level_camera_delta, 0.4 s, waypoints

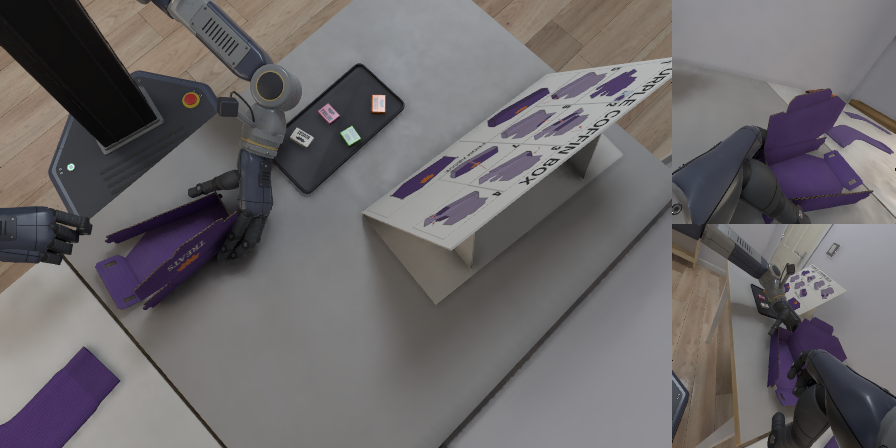R -412 835 205, 14 99 4, 98 -15 10, 32, tips 15 14 108, 15 80 110, 6 43 74, -10 40 66, -21 39 60. L -202 879 236, -76 50 -41, -47 0 88, 96, tips 15 12 123, 21 -106 124, 4 -106 125, -12 -107 121, -28 -103 103. Base. Camera 916, 0 97 26, 100 0 0

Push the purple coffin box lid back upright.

R492500496497487496501t500499501i500501500m500500499r500500500l500500500 L500500500500500500499t500493502i500505501m500503500r500509500l500505502 B500500500
